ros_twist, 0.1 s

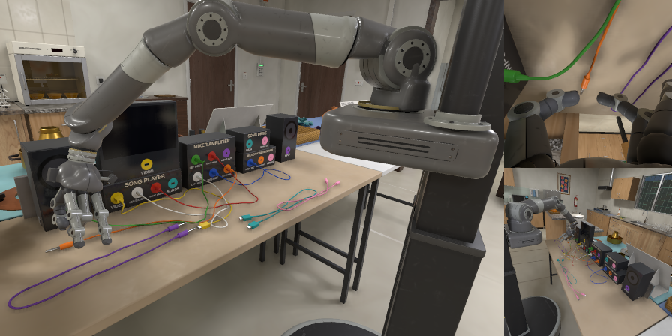R 688 417 47, -3 36 -93, -100 7 6, 28, tips 0 -26 158, 30 124 157, 0 25 160, -30 124 158. Base. Camera -7 718 437, 47 -82 -32, -86 -51 4

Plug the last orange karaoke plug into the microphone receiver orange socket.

twist: {linear: {x: 0.000, y: 0.000, z: 0.000}, angular: {x: 0.00, y: 0.00, z: 0.00}}
gripper: {position: 0.027}
thumb: {thumb_x: 0.000, thumb_y: 0.000, thumb_z: 0.000}
index: {index_x: 0.000, index_y: 0.000, index_z: 0.000}
middle: {middle_x: 0.000, middle_y: 0.000, middle_z: 0.000}
ring: {ring_x: 0.000, ring_y: 0.000, ring_z: 0.000}
cmd_vel: {linear: {x: 0.000, y: 0.000}, angular: {z: 0.00}}
